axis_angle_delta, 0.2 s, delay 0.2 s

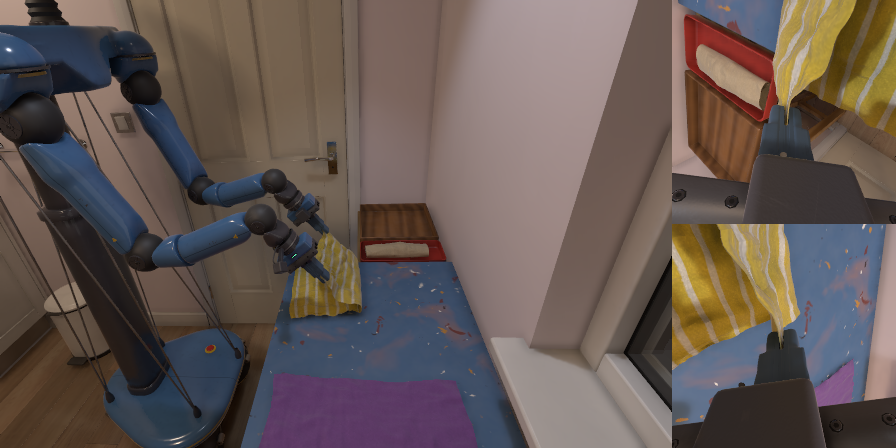R 669 -197 942, 61 5 -79, 78 7 62, 2. L 649 44 941, 61 5 -79, -79 -7 -61, 2. Base. Camera 767 -930 1504, -7 87 -48, 100 5 -5

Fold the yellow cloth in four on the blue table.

right position: -3.1 -0.1 -2.6; rotation: -0.01 -1.00 -0.03 0.5; gripper: 0.3
left position: -3.3 -0.2 -2.6; rotation: -0.01 -1.00 0.02 0.5; gripper: 0.3
base: 0.0 0.0 0.0
